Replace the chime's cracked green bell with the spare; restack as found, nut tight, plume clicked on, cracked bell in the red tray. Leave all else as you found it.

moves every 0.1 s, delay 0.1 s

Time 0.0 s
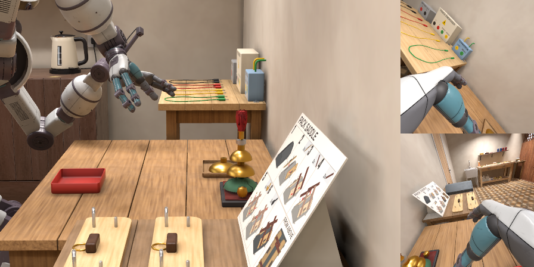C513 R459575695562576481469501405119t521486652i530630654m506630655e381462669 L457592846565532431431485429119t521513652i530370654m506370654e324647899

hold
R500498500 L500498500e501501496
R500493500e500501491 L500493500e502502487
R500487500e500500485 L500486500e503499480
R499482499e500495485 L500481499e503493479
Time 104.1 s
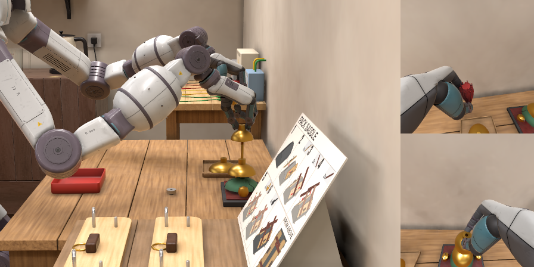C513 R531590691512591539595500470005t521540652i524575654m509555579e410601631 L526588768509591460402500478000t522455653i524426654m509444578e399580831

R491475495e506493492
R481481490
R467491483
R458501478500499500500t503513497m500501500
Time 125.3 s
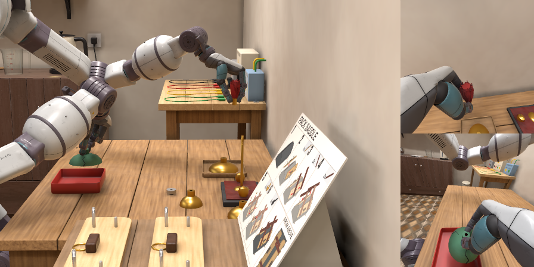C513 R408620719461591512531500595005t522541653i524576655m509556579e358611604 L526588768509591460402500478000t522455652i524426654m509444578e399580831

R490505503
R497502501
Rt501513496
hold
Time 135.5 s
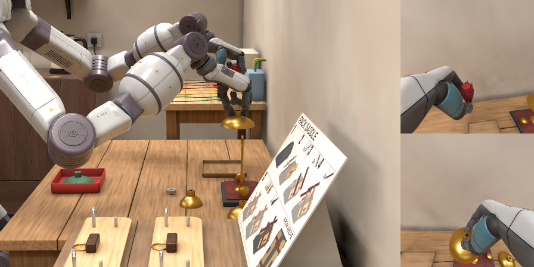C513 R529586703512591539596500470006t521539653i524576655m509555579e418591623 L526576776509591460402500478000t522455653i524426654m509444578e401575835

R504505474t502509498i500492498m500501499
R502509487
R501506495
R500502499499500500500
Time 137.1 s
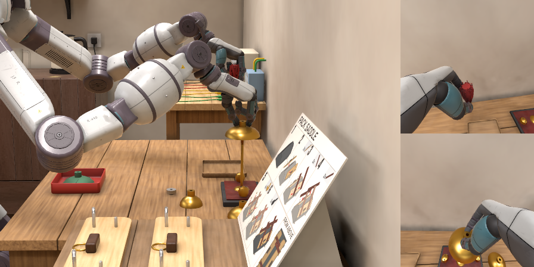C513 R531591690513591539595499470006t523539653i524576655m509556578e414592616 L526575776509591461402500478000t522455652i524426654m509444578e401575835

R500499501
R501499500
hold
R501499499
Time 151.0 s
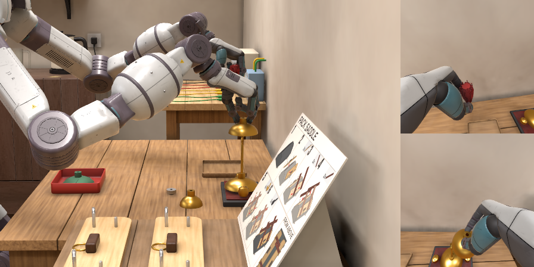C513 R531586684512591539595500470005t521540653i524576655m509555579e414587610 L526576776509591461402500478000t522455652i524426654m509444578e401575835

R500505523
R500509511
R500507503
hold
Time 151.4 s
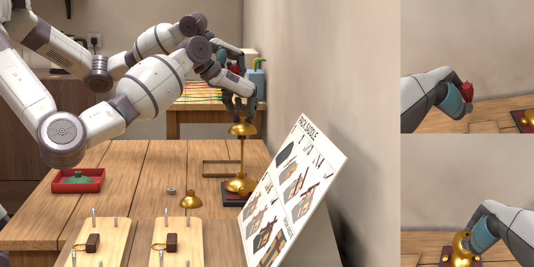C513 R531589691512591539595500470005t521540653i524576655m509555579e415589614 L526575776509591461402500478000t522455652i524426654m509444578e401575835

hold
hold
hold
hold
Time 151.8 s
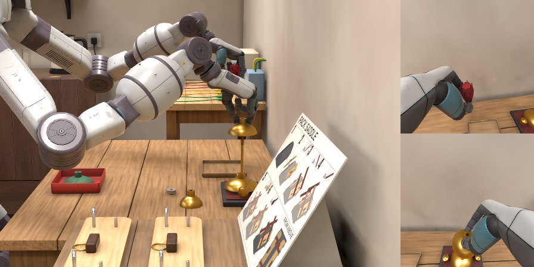C513 R531589691512591539595500470005t521540653i524576655m509555579e415589614 L526575776509591461402500478000t522455652i524426654m509444578e401575835

R499503500
R499507500
R499508500
R500506500
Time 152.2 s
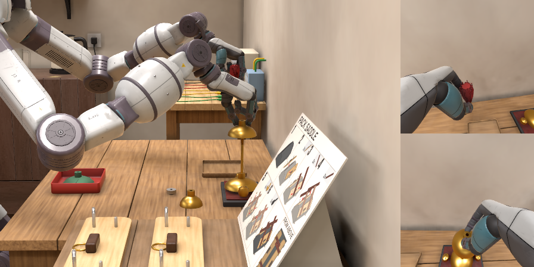C513 R531591691512591539595500470005t521540653i524576655m509555579e414590614 L526575776509591461402500478000t522455652i524426654m509444578e401575835

R500503500
hold
hold
R500508500
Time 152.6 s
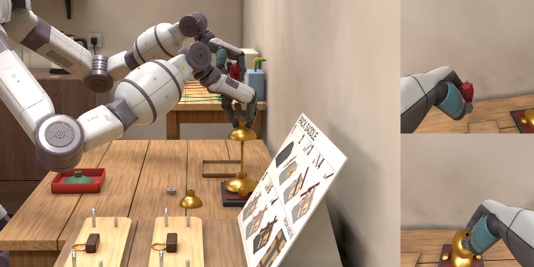C513 R531592691512591539595500470005t521540653i524576655m509555579e414591614 L526575776509591461402500478000t522455652i524426654m509444578e401575835

R500516500
R499524500
R499526500
R500528500
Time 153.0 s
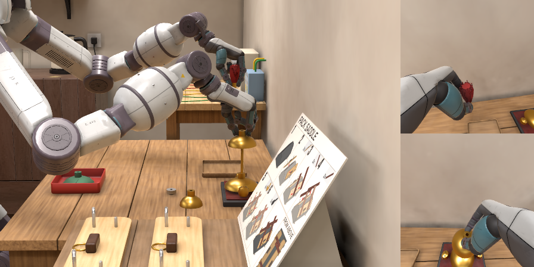C513 R531600691512591539595500470005t521541653i524577655m509555579e412593614 L526575776509591461402500478000t522455652i524426654m509444578e401575835

R499527500
R499527499e491506499
R499527499e492505499
R499524499
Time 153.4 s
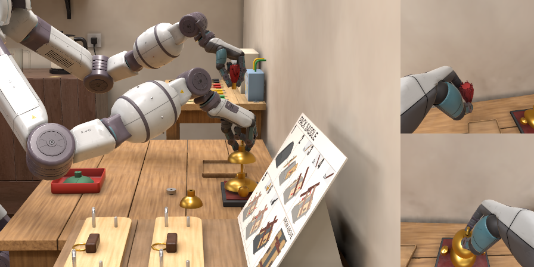C513 R531611691512591539595500470005t521541653i524577655m509555579e408596615 L526575776509591461402500478000t522455652i524426654m509444578e401575835

R499519500
R499514500
R499510500t501505499i501493498
R499506499t500502500i500498500
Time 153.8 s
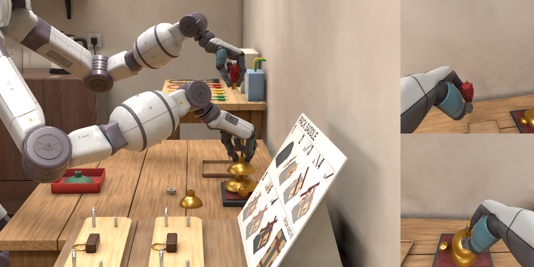C513 R531619691512591539595500470005t522541653i523577655m509555579e405598615 L526575776509591461402500478000t522455652i524426654m509444578e401575835

Rt500499500i500501500
hold
R500500500t500499500
Rt500499500i500500499
Rt500497500i500502500
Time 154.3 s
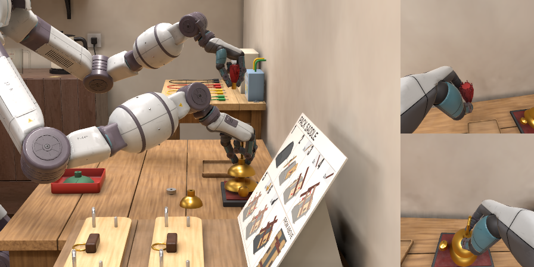C513 R531620691512591539595500470007t522540653i523579655m509555579e404599615 L526575776509591461402500478000t522455652i524426654m509444578e401575835

Rt500494500i499506500m500499503
Rt500494500i499506500m500499508
Rt500495500i499504500m500498509
Ri500501500m500499509
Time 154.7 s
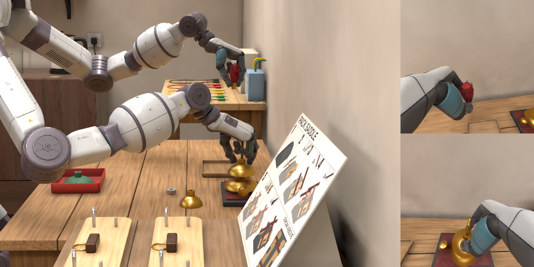C513 R531620691512591539595500470015t521534653i523584655m509554584e404599615 L526575776509591461402500478000t522455652i524426654m509444578e401575835

Rm500500506
Ri500499500m500502504
Rm500501502
Rm500501502
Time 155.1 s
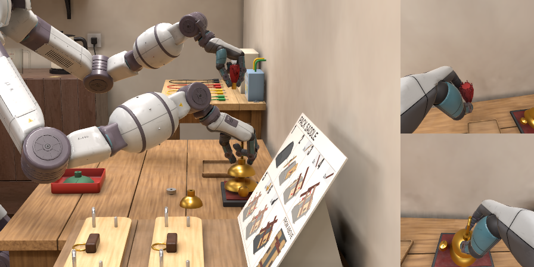C513 R531620691512591539595500470017t521532653i523585655m509554591e404599615 L526575776509591461402500478000t522455652i524426654m509444578e401575835

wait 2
R498496492 Lt503481493i503520492
R495492484
R492487474
R489485467
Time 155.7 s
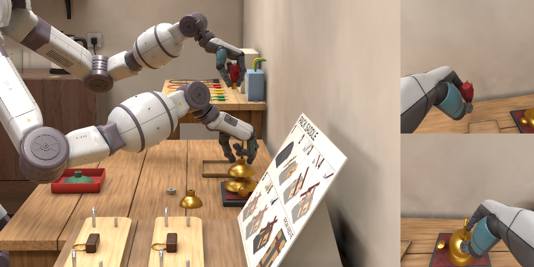C513 R530618688512591538595500470017t521532653i523584655m509555593e403598613 L526576776509591460402500478000t522455652i524426654m509444578e401575835

R484486459500499500500
R477492458500498501500e476488460
R467504468500497501500e468491461
R457516481500495500500
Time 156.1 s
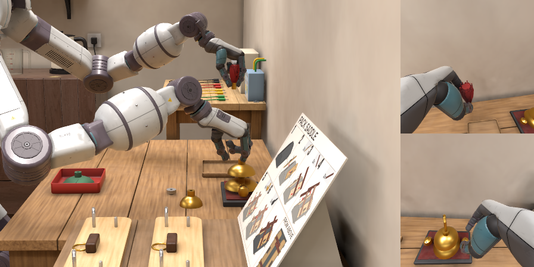C513 R523613672512592539596500471017t521532653i523584655m509555593e396594599 L526576776509591460402500478000t522456652i524426654m509444578e401575835

R451524491501494500500
R452525493501494500500
R456527492500495501500
R463528489500497501500
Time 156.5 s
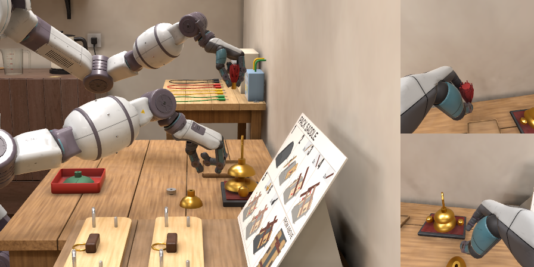C513 R504621666509591540598499478017t521532653i523584655m509555593e378593586 L526575776509591460402500478000t522456652i524426654m509444578e401575835

R474524489
R483517491
R493508494
R498503498
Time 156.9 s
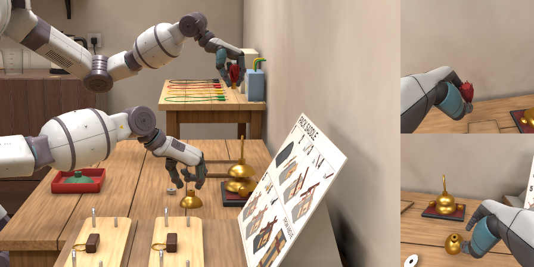C513 R491631661508591540598500481017t521532653i523584655m509555593e364592580 L526575776509591460402500478000t522456652i524426654m509444578e401575835

hold
hold
hold
R502503508
R504506517500499500500
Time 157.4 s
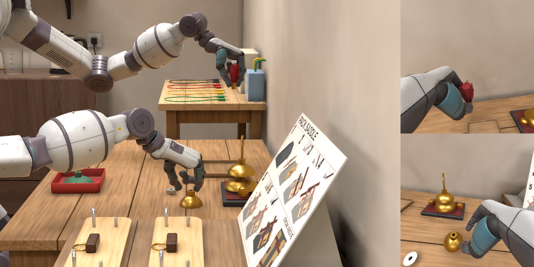C513 R491632661508591540598500481017t521532653i523584655m509555593e365593581 L526575776509591461402500478000t522456652i524426654m509444578e401575835

R505508523e510511515
R505509523i500498500e509511516
R503511517t500501500i500497499
R501512508t501505500i501494499m500500497
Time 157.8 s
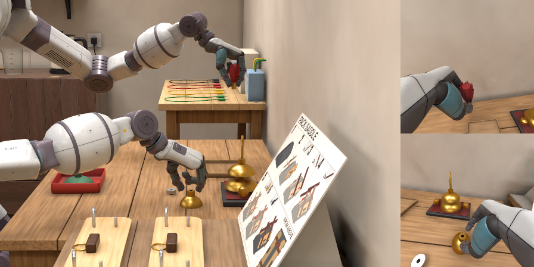C513 R493635669507591540598500482017t521532653i523584655m509555593e368596586 L526575776509591461402500478000t522456652i524426654m509444578e401575835

R500507502t500499500i500499500m499500500
R500502500t500502500i500498500m500500499
Rt500498501i500503501m500500502
Rt500500501i500500501
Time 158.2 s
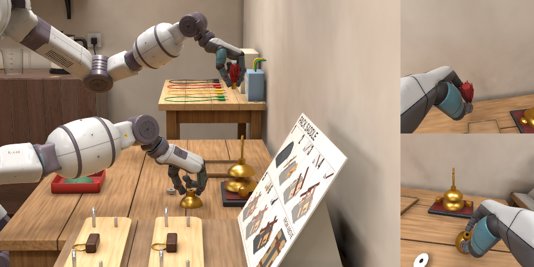C513 R493638671507591540598500482014t522534653i523582655m509554592e368598588 L526575776509591461402500478000t522456652i524426654m509444578e401575835

Rt500503500i500497500
Rt500506500i500494500
Rt500506500i501494500
Rt500505500i500499500
Rt500502500i500501500
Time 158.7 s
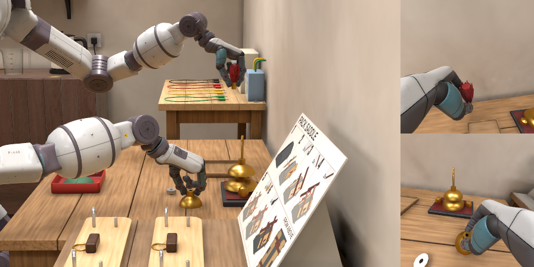C513 R493638671507591540598500482007t522539654i524578655m509555593e368598588 L526575776509591461402500478000t522456652i524426654m509444578e401575835

Rt500503499i501495499m500500499
Rt500506498i501491498m500500496
Rt501509497i502489497
Rm500500496
Rt501510497i501491497m500500496
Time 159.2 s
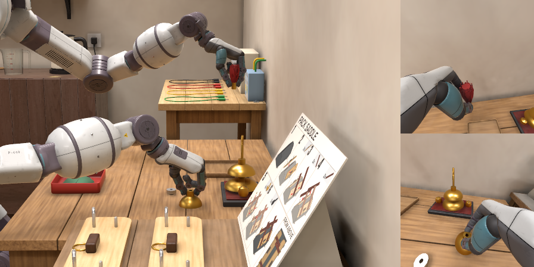C513 R493638671507591540598500482005t522539653i524575655m509555589e368598588 L526575776509591461402500478000t522456652i524426654m509444578e401575835

Rm500500496
Rm500500496
R500498500
R500492500t501509498m500500496
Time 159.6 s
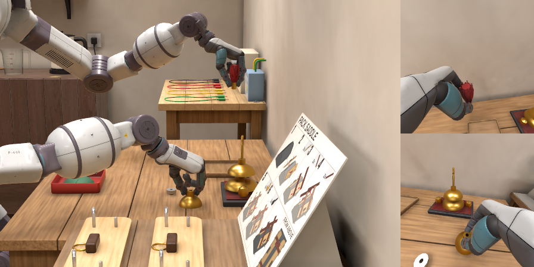C513 R493638671507591540598500482005t521540653i524576655m509555585e368598588 L526575776509591461402500478000t522456652i524426654m509444578e401575835

R500483500
R501470500m500500496
R503460500
R506453503500501500500m500501497
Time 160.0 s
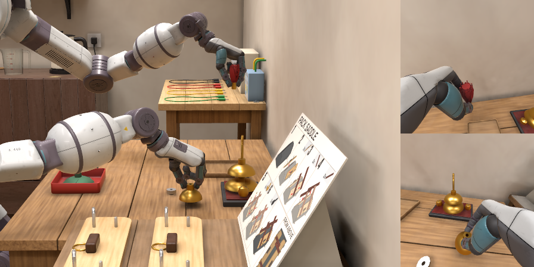C513 R494629671508591540598500482005t521540653i524576655m509555581e371596586 L526575776509591461402500478000t522456652i524426654m509444578e401575835

R510452505500502500500e525491500
R516452508500503501500e531493505
R520452510500504501500e536494512
R522452512500504500500e539495516
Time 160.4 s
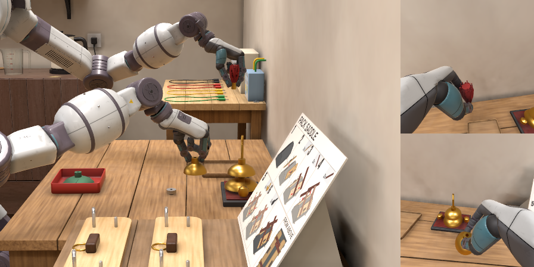C513 R499609674509591540598500478005t521540653i524576655m509556578e383593589 L526575776509591461402500478000t522456652i524426654m509444578e401575835

R524454512500504500500e540494518
R528459515500504500500e543494523
R534465518500503500500
R540478521500502500500
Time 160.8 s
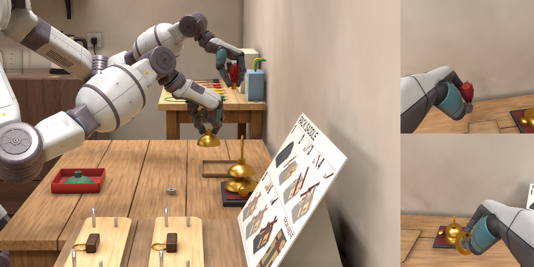C513 R510590680511591539596500472005t521540653i524576655m509556578e401590599 L526575776509591461402500478000t522456652i524426654m509444578e401575835

R544489522
R540497521
R532501517
R519506510
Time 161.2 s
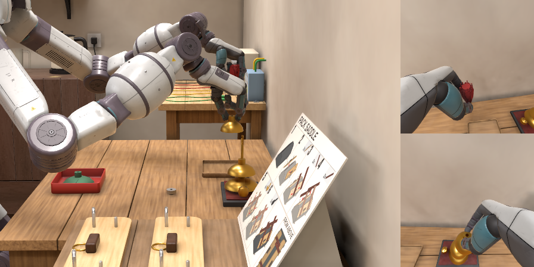C513 R525586688511591539596501471005t521540653i524576655m509556578e413588609 L526576776509592461402500478000t522456652i524426654m509444578e401575835

R509509505
R503507501
Rt502510498
hold
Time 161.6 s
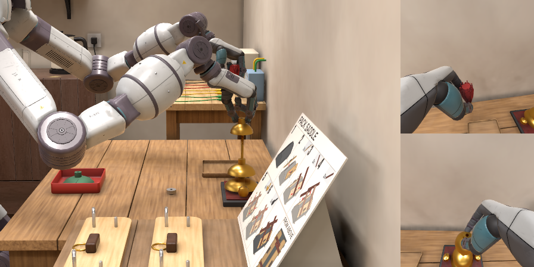C513 R531588691511591539596501471005t521540653i524576655m509556578e415589613 L526575776509591461402500478000t522456652i524426654m509444578e401575835

hold
hold
R501504500
R501508500
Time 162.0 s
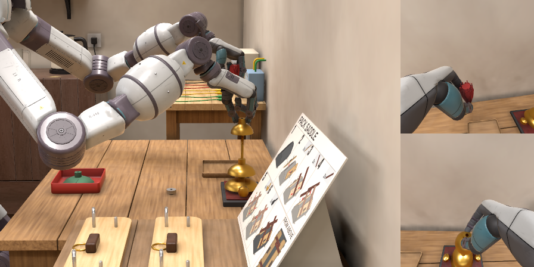C513 R531588691511591539596500471005t522540653i524576655m509556578e415589613 L526575776509591461402500478000t522456652i524426654m509444578e401575835

R501510500
R500508500
R500504500
R500501500
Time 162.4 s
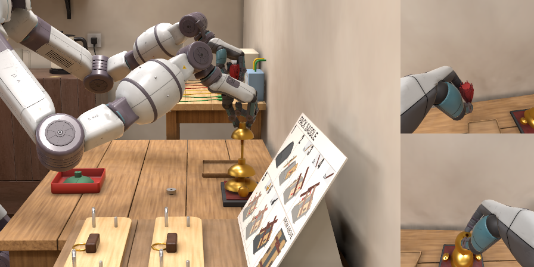C513 R531592691511591539596501471005t522540653i524576655m509556578e414590614 L526576776509591461402500478000t522456652i524426654m509444578e401575835

hold
hold
R500508500e498500497
R500517500
